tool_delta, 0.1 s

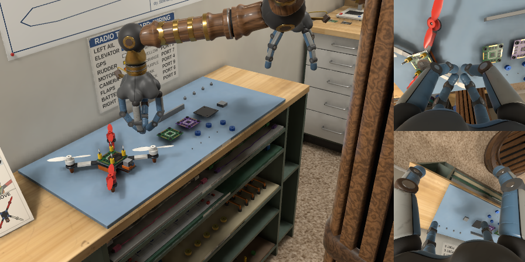R 324 537 1479, 0 100 0, -83 0 -55, 195, tips 0 -110 179, 109 0 179, 0 109 179, -109 0 179. L -188 629 1158, 1 100 1, 7 -2 100, 17, tips 0 19 178, 16 0 177, 0 -18 178, -17 0 177. Base. Camera 1598, -2 49 87, 100 3 0

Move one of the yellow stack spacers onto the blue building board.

R500500500 L524465494501501451502t500501500i503500502m500499502r497500502 B500500500
